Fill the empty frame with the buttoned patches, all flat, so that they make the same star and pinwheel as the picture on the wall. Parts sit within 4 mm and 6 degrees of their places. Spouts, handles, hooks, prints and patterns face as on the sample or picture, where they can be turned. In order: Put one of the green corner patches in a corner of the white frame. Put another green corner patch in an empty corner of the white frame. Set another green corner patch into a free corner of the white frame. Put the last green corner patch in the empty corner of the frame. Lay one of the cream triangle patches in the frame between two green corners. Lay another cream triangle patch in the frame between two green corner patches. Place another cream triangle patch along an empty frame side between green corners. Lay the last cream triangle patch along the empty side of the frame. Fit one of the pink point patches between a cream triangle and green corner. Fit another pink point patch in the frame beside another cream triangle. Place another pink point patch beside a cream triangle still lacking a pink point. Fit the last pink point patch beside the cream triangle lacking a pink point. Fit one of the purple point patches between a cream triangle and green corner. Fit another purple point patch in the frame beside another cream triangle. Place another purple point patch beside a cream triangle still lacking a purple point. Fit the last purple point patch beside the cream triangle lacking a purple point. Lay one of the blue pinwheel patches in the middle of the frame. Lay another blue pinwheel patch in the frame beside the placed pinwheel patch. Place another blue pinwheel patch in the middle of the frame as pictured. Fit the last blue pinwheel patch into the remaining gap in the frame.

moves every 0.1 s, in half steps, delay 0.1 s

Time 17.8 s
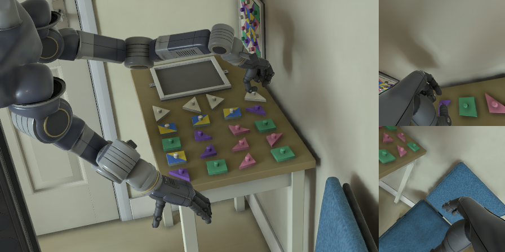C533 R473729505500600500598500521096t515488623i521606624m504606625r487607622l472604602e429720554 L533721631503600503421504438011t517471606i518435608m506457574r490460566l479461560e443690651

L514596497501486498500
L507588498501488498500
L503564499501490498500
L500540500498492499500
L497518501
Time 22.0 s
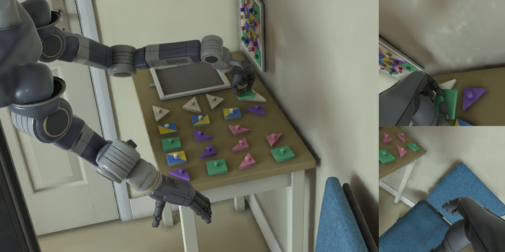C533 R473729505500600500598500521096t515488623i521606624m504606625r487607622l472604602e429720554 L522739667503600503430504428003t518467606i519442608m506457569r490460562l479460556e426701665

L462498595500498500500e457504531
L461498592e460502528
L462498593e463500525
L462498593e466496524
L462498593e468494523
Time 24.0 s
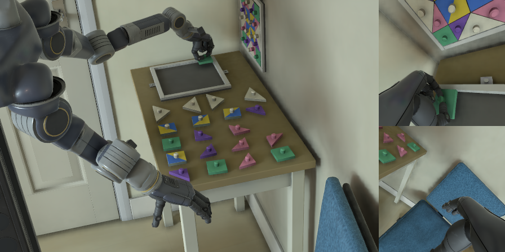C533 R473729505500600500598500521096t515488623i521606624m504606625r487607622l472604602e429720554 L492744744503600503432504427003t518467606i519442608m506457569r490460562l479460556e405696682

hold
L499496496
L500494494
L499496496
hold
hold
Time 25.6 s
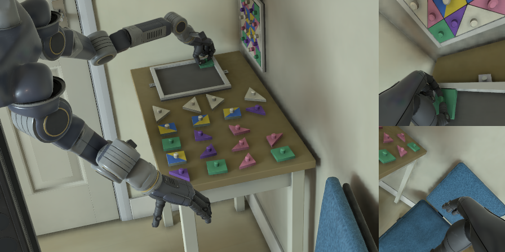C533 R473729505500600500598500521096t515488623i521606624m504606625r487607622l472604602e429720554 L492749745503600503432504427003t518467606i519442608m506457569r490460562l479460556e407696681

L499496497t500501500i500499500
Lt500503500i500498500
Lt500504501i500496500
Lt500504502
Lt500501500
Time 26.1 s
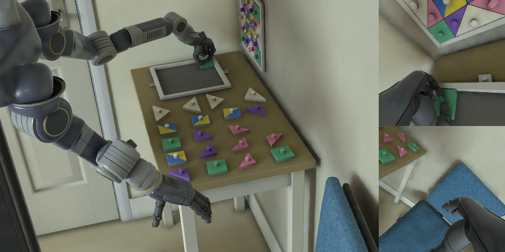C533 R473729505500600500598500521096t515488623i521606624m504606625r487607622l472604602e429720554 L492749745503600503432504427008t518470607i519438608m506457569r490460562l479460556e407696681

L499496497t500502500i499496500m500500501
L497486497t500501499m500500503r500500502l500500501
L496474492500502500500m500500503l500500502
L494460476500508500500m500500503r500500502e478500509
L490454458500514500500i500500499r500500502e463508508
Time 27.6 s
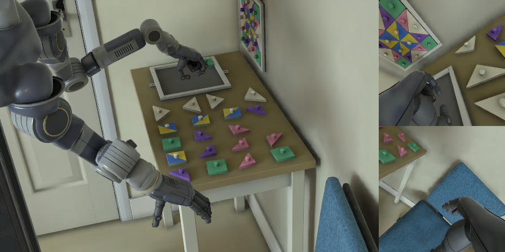C533 R473729505500600500598500521096t515488623i521606624m504606625r487607622l472604602e429720554 L481739694505600502406505465012t518472606i518434607m506457574r490460566l478461560e382714672

L477500394499528502500e480522474
L476500396499526502500e481520476
L476498396500526500500e484520473
L476498396500528500500e487520470
L476500396499528502500e489518471
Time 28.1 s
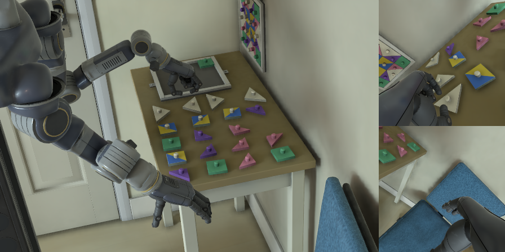C533 R473729505500600500598500521096t515488623i521606624m504606625r487607622l472604602e429720554 L475739665505600501401505490012t518472606i518434607m506457574r490460566l478461560e376721664

L476500396497526501500e492516474
L476498396498526499500e494516475
L475498398500526500500e498514476
L474500395499526502500e501512479
L475502398499526502500e503510480
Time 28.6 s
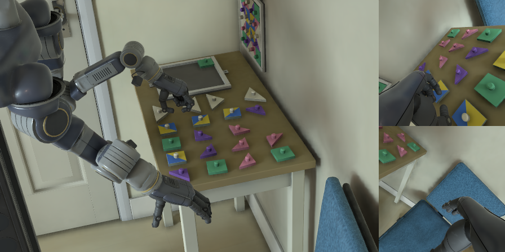C533 R473729505500600500598500521096t515488623i521606624m504606625r487607622l472604602e429720554 L468739637505600500401505515012t518472606i518434607m506457574r490460566l478461560e374726656

L477510405500526500500e500510481
L479518416500522500500e498508482
L487522442498516499500
L492522469498512499500
L495514490
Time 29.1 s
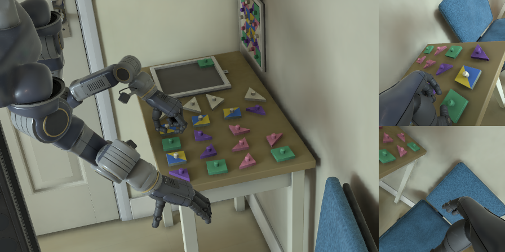C533 R473729505500600500598500521096t515488623i521606624m504606625r487607622l472604602e429720554 L464743615504600498406505534012t518472606i518434607m506457574r490460566l478461560e373728651

hold
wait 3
L498500499
L497500501
hold
hold
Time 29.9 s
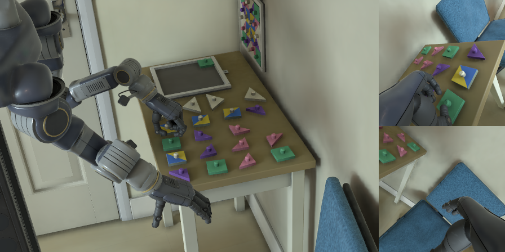C533 R473729505500600500598500521096t515488623i521606624m504606625r487607622l472604602e429720554 L463744615504600498407505536012t518472606i518434607m506457574r490460566l478461560e372728652

hold
L498510499
L501522498
L500526500
L498524499t500496500i500504500
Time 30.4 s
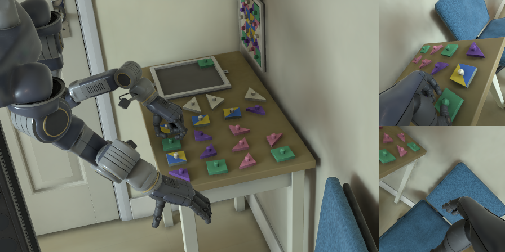C533 R473729505500600500598500521096t515488623i521606624m504606625r487607622l472604602e429720554 L464747615504600498407505536012t518472606i518434607m506457574r490460566l478461560e371727652

L498514499t500495500i500505500
L498506499i500505500
Li501505500
R498500499 Lt500499500
Lt500501500i500501500
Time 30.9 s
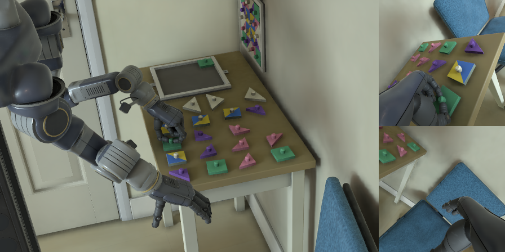C533 R473729505500600500598500521096t515488623i521606624m504606625r487607622l472604602e429720554 L463750615504600498407505536004t518467606i518440608m506457574r490460566l478461560e369727653

L498500499i500501499m500500499r500500499l501500499
Lm500500497r500500498l501500498
Lt500499499i500502499r500500497l500500497
Lm500500497
Li500502500r500499498
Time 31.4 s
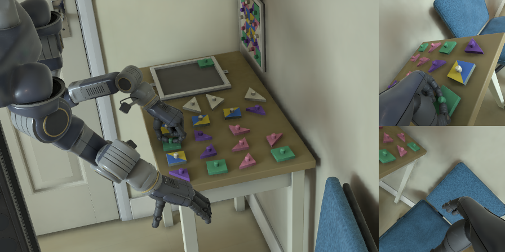C533 R473729505500600500598500521096t515488623i521606624m504606625r487607622l472604602e429720554 L463750615504600498407505536004t518468606i518441607m506457571r490460563l479461557e369727653

L498498499t500499500l500500499
L498492499
L497482501i500502499
L499466508
L496456522e516504497
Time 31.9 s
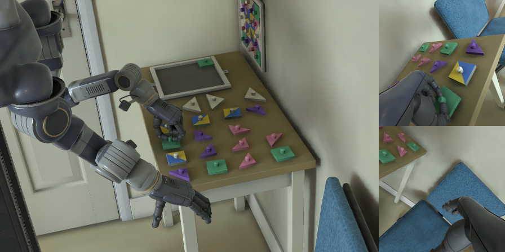C533 R473729505500600500598500521096t515488623i521606624m504606625r487607622l472604602e429720554 L463748616504600498407505536004t518467606i518442608m507457570r490459562l478461556e370727653

L495456549
L492462576500498500500
L490478592
L490492598
L491498601502498501500
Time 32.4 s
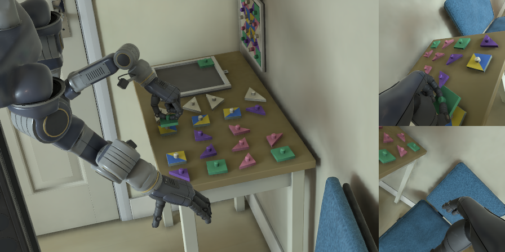C533 R473729505500600500598500521096t515488623i521606624m504606625r487607622l472604602e429720554 L462739634504600498406505535003t518467606i518442608m507457570r490459562l478461556e369725657

L491500601
L489500600500498500500
L490500598500498500500
L490500598
L490498598500498500500
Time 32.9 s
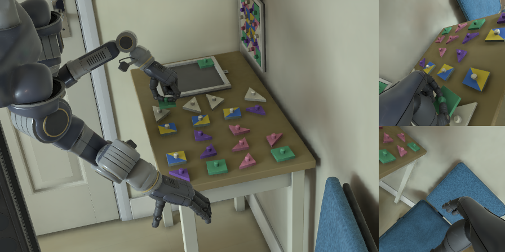C533 R473729505500600500598500521096t515488623i521606624m504606625r487607622l472604602e429720554 L460739661504600498406504533003t518467606i518442608m507457570r490459562l478461556e364719664

L490498598e495472532
L490500598502498501500e499470533
L490500598502496501500e504470531
L491498597e508472531
L491498597e514470533
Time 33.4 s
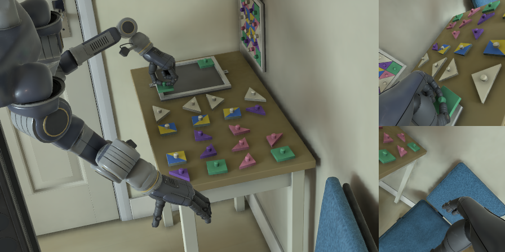C533 R473729505500600500598500521096t515488623i521606624m504606625r487607622l472604602e429720554 L457739689504600498405504531003t518467606i518442608m507457570r490459562l478461556e363711672

L490498598501498498500e518468532
L492498599e523466532
L490500598e528464534
L491500597502498501500e533462533
L491502595502496501500e539460533
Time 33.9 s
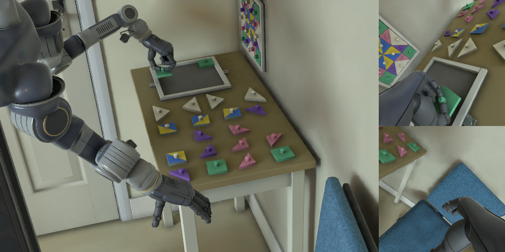C533 R473729505500600500598500521096t515488623i521606624m504606625r487607622l472604602e428720554 L455739717504600498405505530003t518467606i518442608m507457570r490459562l478461556e369702681

L491510584
L490518569
L493520542
L498516518
L498508506502498501500
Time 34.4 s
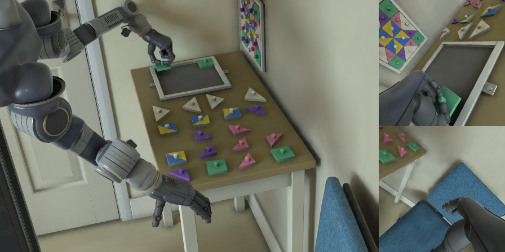C533 R473729505500600500598500521096t515488623i521606624m504606625r487607622l472604602e429720554 L454743735504600498404504529003t518467606i518442608m507457570r490459562l478461556e379694687

hold
L497500497
hold
hold
L499506497500498500500
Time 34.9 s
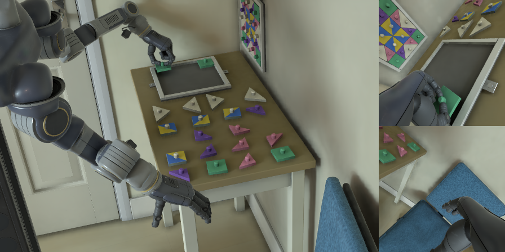C533 R473729505500600500598500521096t515488623i521606624m504606625r487607622l472604602e429720554 L453744736504600499404504528003t518467606i518442608m507457570r490459562l478461556e380694687

L499516497500496500500
L499518497500496500500
L497514497
L494508500
L493504502
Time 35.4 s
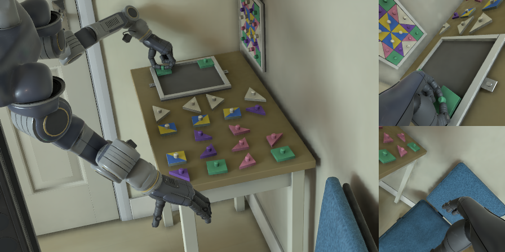C533 R473729505500600500598500521096t515488623i521606624m504606625r487607622l472604602e429720554 L453748735504600499404504526003t518467606i518442608m507457570r490459562l478461556e380696686

L496502501
L496502499
L496500499i500501500
L498496499t500501500i500499500
Lt500503500i500498500
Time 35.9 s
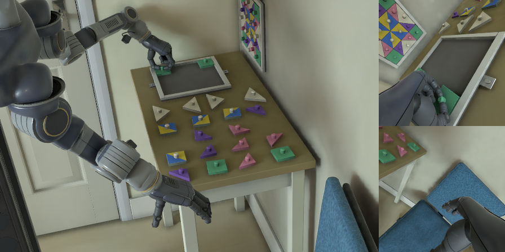C533 R473729505500600500598500521096t515488623i521606624m504606625r487607622l472604602e429720554 L452749736504600499404504526003t518467606i518441608m507457570r490459562l478461556e380696686

Lt500504502i500497500
Lt500503500
Lt500501500i499497500m500500501r500500501l500500501
hold
Lm500500503r500500502l500500502
Li500499500
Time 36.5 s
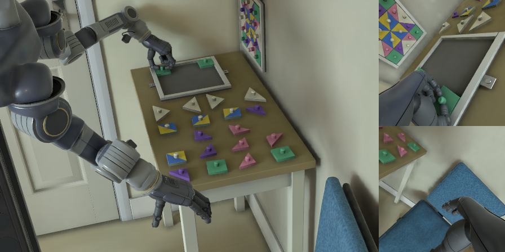C533 R473729505500600500598500521096t515488623i521606624m504606625r487607622l472604602e429720554 L452749736504600499404504526009t518471606i518436608m506457571r490459563l478461557e380696686

L499498496m500500502r500500502
Ll501500501
Lm500500501r500501501
Lr500501501
Ll500500501
L499490497t500501500i500499500
L499480496
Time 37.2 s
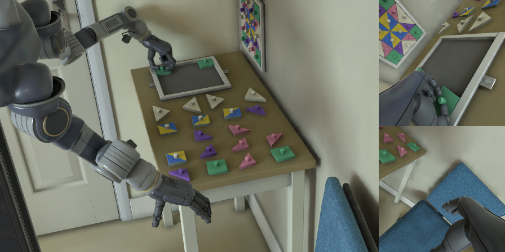C533 R473729505500600500598500521096t515488623i521606624m504606625r487607622l472604602e429720554 L453749736504600499404504526010t518471606i518436608m507457574r491460566l479461559e380696686

L505468485i500499500
L515456471e483496500
L528458451500498500500e482504498
L542472430500496500500e487516489
L552486415498496499500e493524485
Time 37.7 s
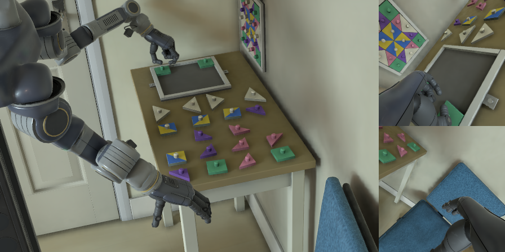C533 R473729505500600500598500521096t515488623i521606624m504606625r487607622l472604602e429720554 L457740728504600499403504525011t518472606i518435608m506457574r491460566l479461560e376696686

L554494409e499524485
L557498406500498500500
L557498406501496498500
L557498406
L557498406500498500500e524512494
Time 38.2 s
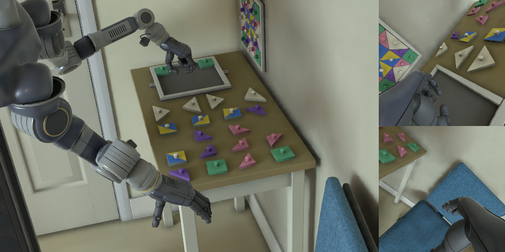C533 R473729505500600500598500521096t515488623i521606624m504606625r487607622l472604602e429720554 L473739703504600499403505522011t518472606i518435608m506457574r491460566l479461560e377703682

L557498406500496500500e529506496
L557498408e536506496
L555498407500498500500e543506494
L555498405500496500500e547504494
L557498406e552500491
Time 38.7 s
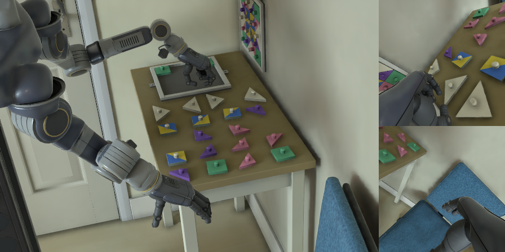C533 R473729505500600500598500521096t515488623i521606624m504606625r487607622l472604602e429721554 L489739678504600499402504519011t518472606i518434608m506457574r491460566l479461560e385705680

L557498408498496499500e557500489
L557498408e562498486
L557498406501496498500e566496483
L557498408e569494480
L555498407500496500500e573492475
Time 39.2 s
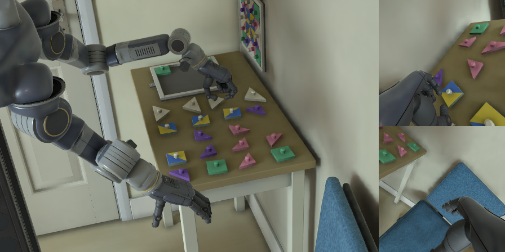C533 R473729505500600500598500521096t515488623i521606624m504606625r487607622l472604602e429720554 L505739653504600499401504516011t518472606i518434608m506457574r491460566l479461560e402704677

L557498408e575488470
L557498408501498498500e575486463
L555498407501496498500e573484456
L557498408e573482450
L557498408501496498500e573480444
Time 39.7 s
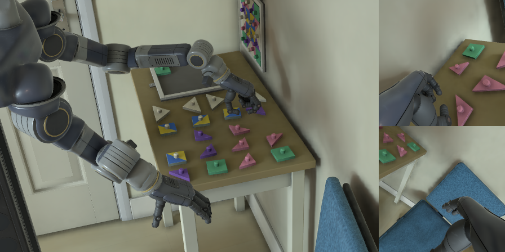C533 R473729505500600500598500521096t515488623i521606624m504606625r487607622l472604602e429720554 L521739628504600499401504513011t518472606i518434608m506457574r491460566l479461560e422701668

L557498408e569476438
L555498407500498500500e566474430
L554498409500496500500e562472422
L553504413501496498500e555472418
L550512420e546474414
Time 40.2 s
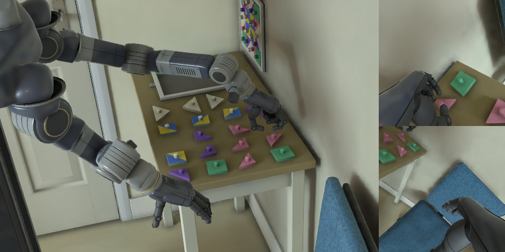C533 R473729505500600500598500521096t515488623i521606624m504606625r487607622l472604602e429720554 L537739602503600500401503510011t518472606i518434608m506457574r491460566l479461560e441694650

L537520439499498497500e533482427
L519522464
L507516486
hold
hold
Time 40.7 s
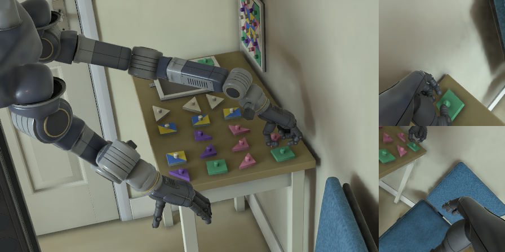C533 R473729505500600500598500521096t515488623i521606624m504606625r487607622l472604602e429720554 L545744590504600499400504509011t518472606i518434608m506457574r491460566l479461560e449690634

hold
L497500501
L499506502
L499516504
L497522501
